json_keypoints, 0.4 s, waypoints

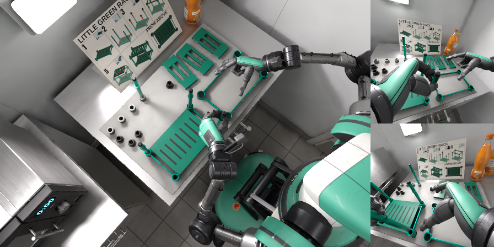R 509 -123 211, 7 74 -67, 100 -9 1, 96, tips 15 -12 123, 23 106 124, 6 106 125, -10 40 67, -22 39 59. L 446 9 239, 2 -75 -66, -100 0 -2, 9, tips 15 -34 124, 23 -59 125, 6 -58 125, -10 -42 56, -22 -42 51. Base. Camera 382 273 1069, 17 -20 -97, -76 -65 0
{"right": {"points": [500.9, -212.3, 291.0, 451.6, -118.0, 210.7, 567.2, -128.5, 211.4], "thumb": [15.1, -12.3, 123.0], "index": [23.3, 105.6, 124.3], "middle": [5.9, 106.3, 125.3], "ring": [-9.8, 39.7, 66.5], "little": [-21.6, 38.8, 59.5]}, "left": {"points": [444.2, 98.8, 318.8, 431.5, 8.9, 239.0, 460.6, 8.9, 239.7], "thumb": [14.8, -34.0, 124.1], "index": [23.2, -58.6, 125.4], "middle": [5.8, -57.7, 124.8], "ring": [-10.5, -42.4, 55.8], "little": [-22.1, -41.9, 50.8]}, "base": [0.0, 0.0, 0.000]}

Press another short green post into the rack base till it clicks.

{"right": {"points": [500.8, -212.5, 291.7, 451.6, -118.1, 211.5, 567.1, -128.6, 212.1], "thumb": [14.9, -12.0, 123.1], "index": [23.1, 105.6, 124.2], "ring": [-9.8, 39.9, 66.7], "little": [-21.4, 38.9, 59.8]}, "left": {"points": [442.0, 97.3, 314.1, 432.5, 7.2, 234.7, 452.5, 7.0, 235.1], "thumb": [17.2, -50.8, 118.0], "index": [21.8, -49.9, 121.8], "middle": [5.5, -51.0, 121.6], "ring": [-9.8, -41.9, 56.3], "little": [-21.4, -41.0, 51.4]}, "base": [-0.2, 0.0, 0.000]}
